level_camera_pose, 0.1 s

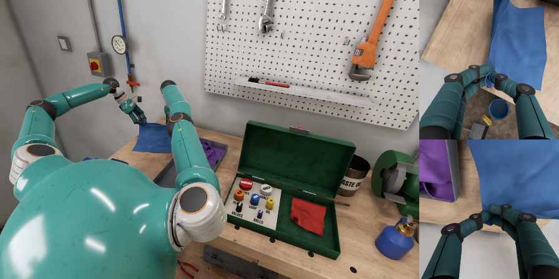R -137 575 980, 9 96 25, -99 6 15, 0, tips 0 -7 143, 12 7 145, -12 9 145. L -321 576 1008, 49 86 10, 2 10 -99, 0, tips 0 5 143, 12 -4 145, -12 -4 145. Base. Camera 665, 3 55 83, 100 -5 0
R466644495509596525401506515000t500500500i500500500m500500500 L420644502549586510502510401000t500500500i500500500m500500500 B500500500

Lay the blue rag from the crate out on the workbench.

R466644494510596525401507514000t500514493i500489495m500488495 L420644501549587509502510400000t500484491i500512494m500513494
